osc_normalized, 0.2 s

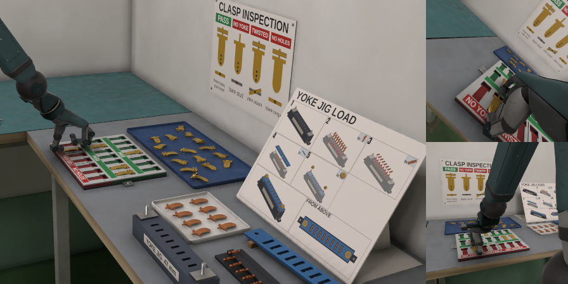R 290 -321 13, 6 3 -100, 47 -88 0, 31, tips 16 15 107, 16 78 108, 6 44 71. Base. Camera -1359 -509 672, 93 -11 -35, -10 -99 6

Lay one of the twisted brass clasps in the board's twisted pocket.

[0.000, 0.000, 0.000, 0.000, 0.000, 0.000, 0.36, 0.000, 0.000, 0.000, 0.000, 0.000, 0.000, 0.000, -0.002, 0.010, 0.000, 0.000, 0.000]
